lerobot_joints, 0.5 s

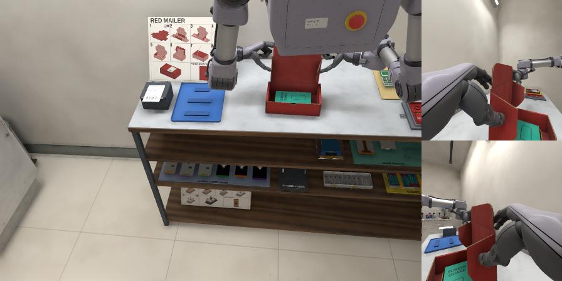R joints -9 14 97 100 -66 -55, 380 -96 181, -3 83 -55, 68 42 60, 66, tips 16 6 124, 24 88 125, 5 88 125, -11 40 66, -27 38 60. L joints 7 9 80 95 -86 -57, 407 74 181, -27 -79 -55, -52 60 -60, 67, tips 15 -6 124, 24 -88 125, 5 -88 125, -11 -40 66, -27 -38 59. Torso joints 673. Base. Camera -842 209 987, 70 10 -71, 5 -99 -9
{"right_j1.pos": -8.6, "right_j2.pos": 13.8, "right_j3.pos": 96.5, "right_j4.pos": 99.8, "right_j5.pos": -65.5, "right_j6.pos": -55.0, "right_grip.pos": 69, "right_thumb_x.pos": 15.5, "right_thumb_y.pos": 6.5, "right_thumb_z.pos": 124.0, "right_index_x.pos": 24.2, "right_index_y.pos": 87.7, "right_index_z.pos": 125.2, "right_middle_x.pos": 5.0, "right_middle_y.pos": 88.0, "right_middle_z.pos": 125.1, "right_ring_x.pos": -11.3, "right_ring_y.pos": 39.9, "right_ring_z.pos": 66.1, "right_little_x.pos": -27.1, "right_little_y.pos": 37.7, "right_little_z.pos": 60.0, "left_j1.pos": 7.2, "left_j2.pos": 8.8, "left_j3.pos": 80.2, "left_j4.pos": 94.6, "left_j5.pos": -85.8, "left_j6.pos": -56.7, "left_grip.pos": 70, "left_thumb_x.pos": 15.0, "left_thumb_y.pos": -6.1, "left_thumb_z.pos": 124.0, "left_index_x.pos": 24.2, "left_index_y.pos": -88.1, "left_index_z.pos": 125.4, "left_middle_x.pos": 5.0, "left_middle_y.pos": -88.3, "left_middle_z.pos": 125.1, "left_ring_x.pos": -11.3, "left_ring_y.pos": -39.7, "left_ring_z.pos": 66.3, "left_little_x.pos": -27.0, "left_little_y.pos": -37.6, "left_little_z.pos": 59.4, "t1.pos": 672.9, "forward.pos": 0.0, "left.pos": 0.0, "turn_left.pos": 0.0}

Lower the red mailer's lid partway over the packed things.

{"right_j1.pos": -8.4, "right_j2.pos": 13.8, "right_j3.pos": 88.7, "right_j4.pos": 109.2, "right_j5.pos": -78.4, "right_j6.pos": -82.7, "right_grip.pos": 67, "right_thumb_x.pos": 16.1, "right_thumb_y.pos": 8.5, "right_thumb_z.pos": 124.6, "right_index_x.pos": 24.5, "right_index_y.pos": 87.8, "right_index_z.pos": 125.2, "right_middle_x.pos": 5.0, "right_middle_y.pos": 88.1, "right_middle_z.pos": 125.1, "right_ring_x.pos": -11.3, "right_ring_y.pos": 39.9, "right_ring_z.pos": 66.1, "right_little_x.pos": -27.1, "right_little_y.pos": 37.7, "right_little_z.pos": 60.1, "left_j1.pos": 7.5, "left_j2.pos": 9.4, "left_j3.pos": 72.5, "left_j4.pos": 101.2, "left_j5.pos": -97.9, "left_j6.pos": -82.0, "left_grip.pos": 68, "left_thumb_x.pos": 16.5, "left_thumb_y.pos": -7.8, "left_thumb_z.pos": 124.4, "left_index_x.pos": 24.5, "left_index_y.pos": -87.6, "left_index_z.pos": 125.4, "left_middle_x.pos": 5.0, "left_middle_y.pos": -88.6, "left_middle_z.pos": 125.0, "left_ring_x.pos": -11.5, "left_ring_y.pos": -40.5, "left_ring_z.pos": 66.4, "left_little_x.pos": -27.0, "left_little_y.pos": -37.6, "left_little_z.pos": 59.4, "t1.pos": 672.9, "forward.pos": 0.0, "left.pos": 0.0, "turn_left.pos": 0.0}
